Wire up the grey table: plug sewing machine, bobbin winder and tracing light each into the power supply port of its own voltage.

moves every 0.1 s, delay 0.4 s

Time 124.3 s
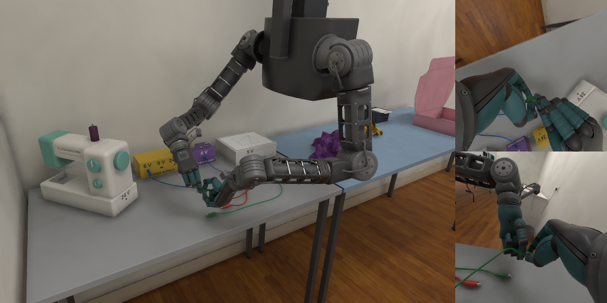C523 R477628467529594485520479404000t515539624i516555625m506545563r490543556e478590584 L479630472428512568501402518000t517465606i518444608m506456567r490460560e602606469

Rt502507498i501493498
Rt500499500i500501500
Rt500497500i500503500
Rt501495500i500505500
Rt501494500i500506500m500498503r500499504
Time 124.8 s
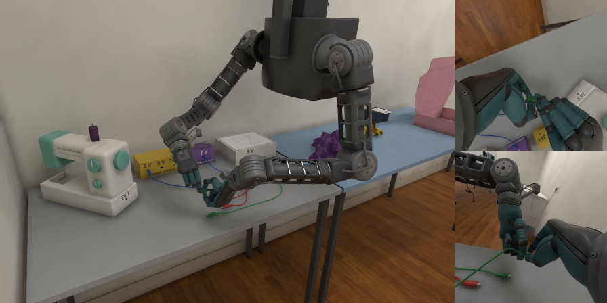C523 R477628467529594485520479404000t515539624i516555625m506545563r490543556e478590584 L479630472428512568501402518000t517465606i518444608m506456563r490458557e602606469

Ri499505500m500499503r500499505
Ri499502500m500499508r500499505
R499498500t500497500i499502500m500500505r500499505 L501500502
R494489500r500499505 L506501509497504499500
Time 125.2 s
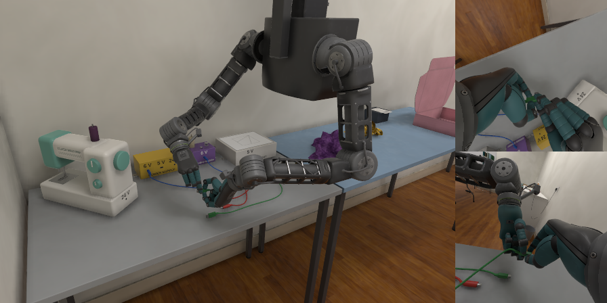C523 R477628467529594485520479404002t515535624i516559625m506545563r490543556e478590584 L479630472428512568501402518001t517465606i518444608m506455563r490458556e602606469

R488477500m500500502 L512501520492508497500
R486460497500504501500m500500502 L519502532487513496500
R489447494499509503500m500500502 L525503543483517496500
R496439490499514505500m500500502 L529504549481520496500
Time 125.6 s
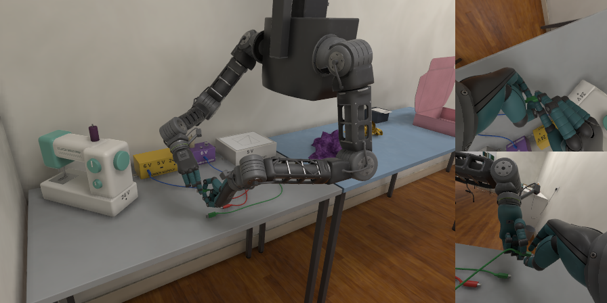C523 R477628467529594485520479404008t515530624i515564626m506543570r490541562e478590584 L479630472428512568501402518001t517465606i518444608m506455563r490458556e602606470

R501437487499518506500m500500502 L531505552480520496500
R504436484499520506500m500500502 L531504552479521498500
R505436483499520506500 L532504553479521500500
R505436483499520507500 L532505553480521501500
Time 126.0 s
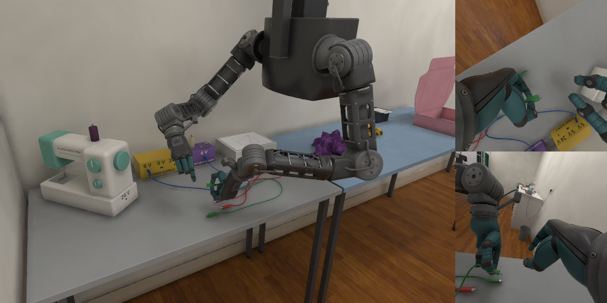C523 R472616466528595484516479404010t515529624i515565626m506543571r490540566e473586584 L485631482438524575500405531000t517465606i518444608m506455563r490458556e606605468

R504437484500520507500e484467469 L531505554480521503500
R504438484501519506500e483459466 L531505554480521505500e504500506
R503440484501518506500 L531505555480520506500e504500508
R504448485501517505500 L533505554480520507500e504501511
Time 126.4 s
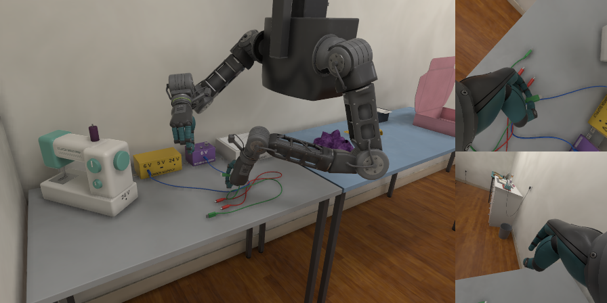C523 R472586460513596476490477403010t515529624i515565626m507543574r490540566e469581579 L501635507465552578513421559001t517465606i518444608m506455563r490458556e611603468

R504456488501514505500 L534505555481521509500e504501513
R502468492501510504500 L534506555482521510500e504502513
R501477494500507503500 L532506555483520512500e502502514
R500488497500504501500 L528509552485520513500e499502514
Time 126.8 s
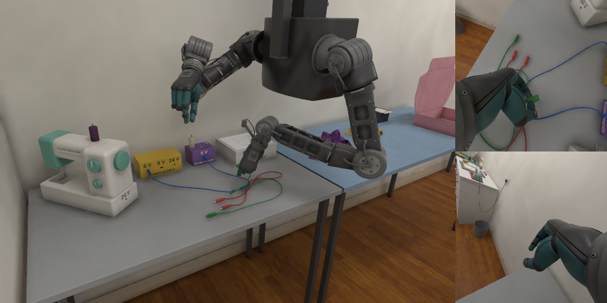C523 R472563454499597475468476408010t515529624i515565626m507543574r490540566e464566564 L514637526480570569534439571001t517465606i518444608m506455563r490458556e613603471

L523513547486519513500e496503513
L512518536488516512500
L502522527491514510500
R500500499 L496521518494511507500
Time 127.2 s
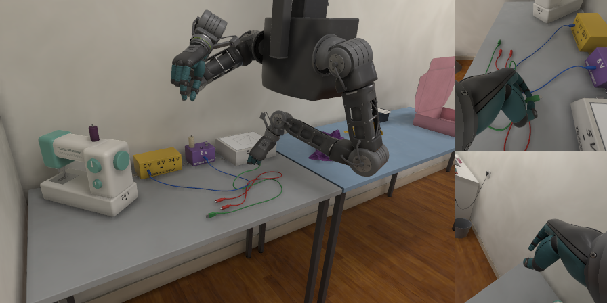C523 R473545449488597477452474416010t515529624i515565626m507543574r490540566e464556553 L530641550487586550565469569001t517465606i518444608m506455563r490458556e615604477

L495517512496507505500
L496509506498504503500
hold
hold
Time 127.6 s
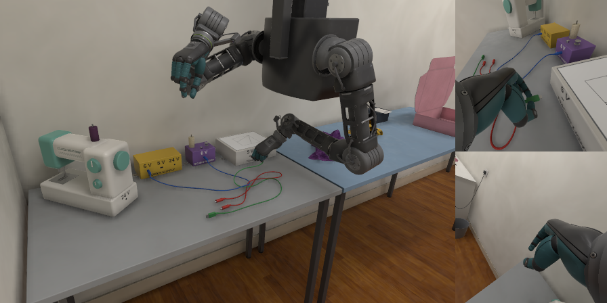C523 R474544449488597478451475416010t515529624i515565626m507543574r490540566e465555552 L537646565483591539582492556001t517465606i518444608m506455563r490458556e612606482

hold
L499500503501498500500
L497500507501497499500
L495500511500496498500
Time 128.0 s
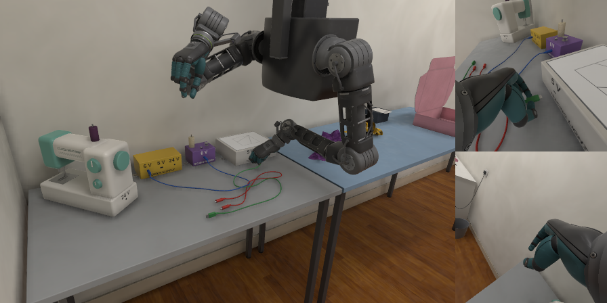C523 R474544449488597478452474416010t515529624i515565626m507543574r490540566e465555552 L535652569480591535588500548001t517465606i518444608m506455563r490458556e609606483

L494500512500495498500
L494500511500496499500
L495500509500497499500
L497500506e494500508
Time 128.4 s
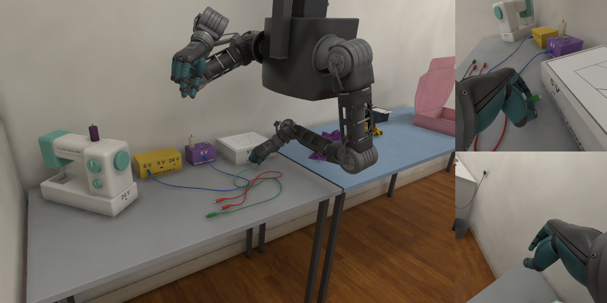C523 R474544449488597478452474416010t515529624i515565626m507543574r490540566e465555552 L534652570480591536586499550001t517465606i518444608m506455563r490458556e609606485

L497500505500499500500
L497500504
L497499504
L497498505
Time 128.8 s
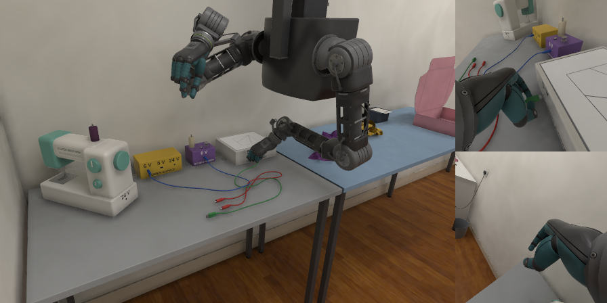C523 R474544449488597478452474416010t515529624i515565626m507543574r490540566e465555552 L532653575480592535584498555001t517465606i518444608m506455563r490458556e607607492

L497498506
L497498506
hold
hold
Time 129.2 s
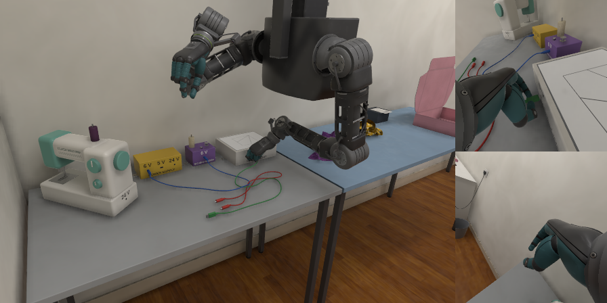C523 R474544449488597478452474416010t515529624i515565626m507543574r490540566e465555552 L531653576480592534583498556001t517465606i518444608m506455563r490458556e606607494

L500499500
L503500496
L503502495
L501503497
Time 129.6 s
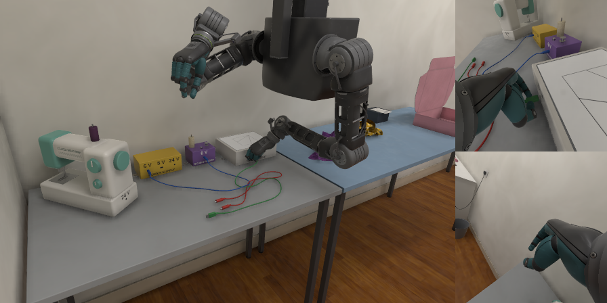C523 R474544449488597477452474416010t515529624i515565626m507543574r490540566e465555552 L531652577480592534583498556000t516465606i518444608m506455563r490458556e606607495

L499502501
L498500503
L498499504
L497499505
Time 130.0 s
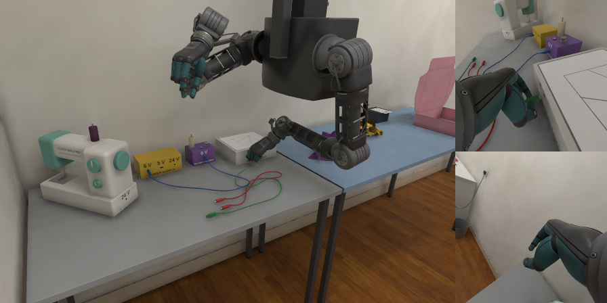C523 R473544449488597478452474416010t515529624i515565626m507543574r490540566e465555552 L532653576480592535583498556001t517465606i518444608m506455563r490458556e607607493

L496499506
L496498507
L497498507
hold
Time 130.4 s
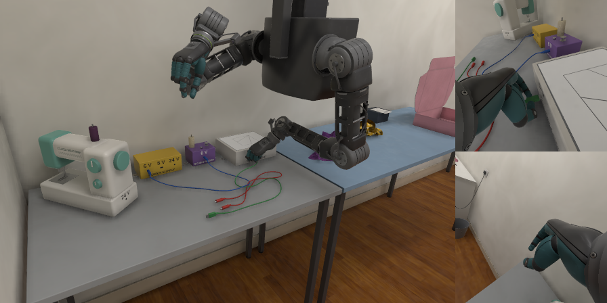C523 R473544449488597478452474416010t515529624i515565626m507543574r490540566e465555552 L531653576480592534583498556001t517465606i518444608m506455563r490458556e606607494

hold
L500499501
L503500497
L505499497
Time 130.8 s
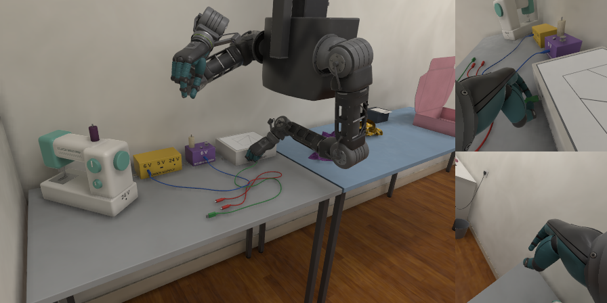C523 R474544448488597477452474416010t515529624i515565626m507543574r490540566e465555552 L531653576480592534583498556000t515465606i518444608m506455563r490458556e606607495

L504498498
L501497501
L498498504
L497499505e495501503
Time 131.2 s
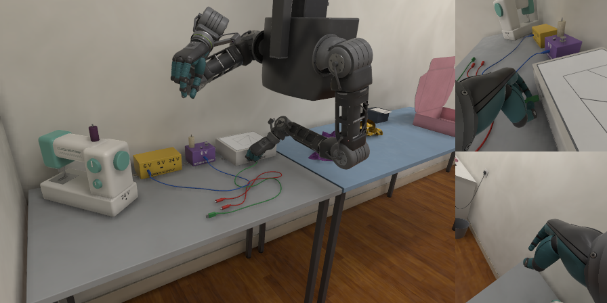C523 R473544449488597478452474416010t515529624i515565626m507543574r490540566e465555552 L531653576479592535583498556000t516465606i519444608m506455563r490458556e607607493

L497499505e494501503
L497498505
L496498507
hold
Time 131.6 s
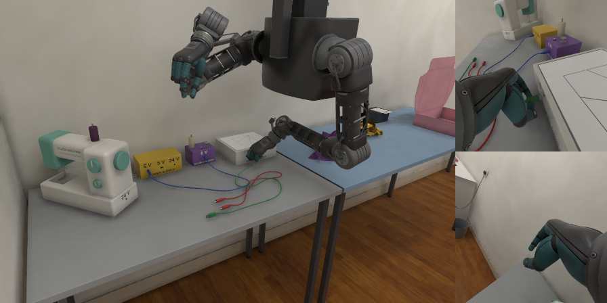C523 R473544449488597478452474416010t515529624i515565626m507543574r490540566e465555552 L532652576480592534583498556000t516465606i519444608m506455563r490458556e607606494

hold
hold
L500499501
L503501496
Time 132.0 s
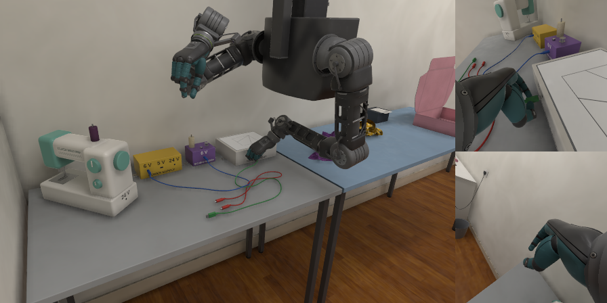C523 R474544449488597477452474416010t515529624i515565626m507543574r490540566e465555552 L531652577480592534583498556000t515465606i519444608m506455563r490458556e606607495

L502504495
L499507496
L497505499
L497502503
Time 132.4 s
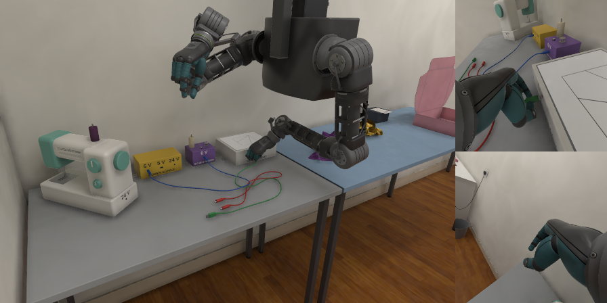C523 R474544449488597477452474416010t515529624i515565626m507543574r490540566e465555552 L532652577480592534583498556000t515465606i519444608m506455563r490458556e606607494

L497499504
L497498505
L497498505
L496498507
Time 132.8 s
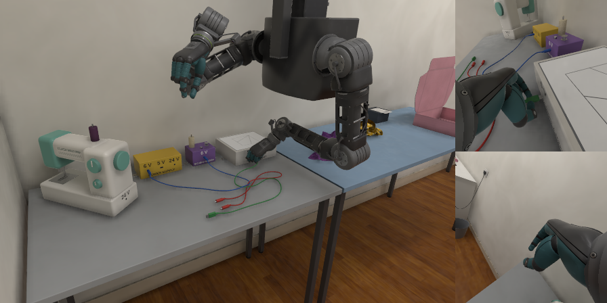C523 R474544449488597478452474416010t515529624i515565626m507543574r490540566e465555552 L531654575480592534583498556000t516465606i519444608m506455563r490458556e606607493

hold
hold
hold
L500499501
